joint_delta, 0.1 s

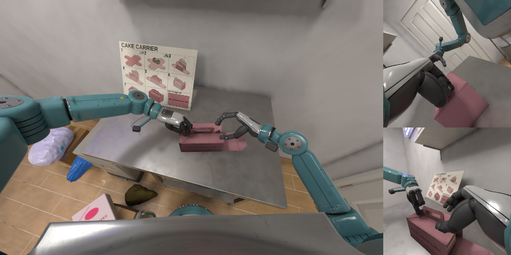R joints 1 32 -6 125 72 -46 11, 423 -123 139, 6 80 -60, 92 19 34, 40, tips 15 16 124, 21 71 125, 4 70 124. L joints 84 32 -105 84 -20 47 79, 432 10 98, -14 -48 -86, 24 83 -50, 0, tips 21 -44 80, 19 -40 121, 6 -44 75. Torso joints 297. Base. Head -2 54. Camera 144 -3 542, 58 -2 -81, -3 -100 0

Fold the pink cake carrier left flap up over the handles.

R482444519518386472663499t500500500i500500500m500500500 L493499498496498501495500t500499500i501506497m500500500 B500500500
